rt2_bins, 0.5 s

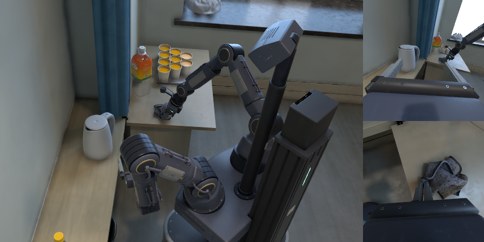R 598 -165 18, 35 22 -91, 55 -84 0, 3. L 320 267 239, 88 -48 -7, -48 -88 4, 110. Camera -473 954 1403, 48 -56 -67, -71 -70 9

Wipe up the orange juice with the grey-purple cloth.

0 143 106 194 128 128 128 255 128 128 128 128 128 128 0
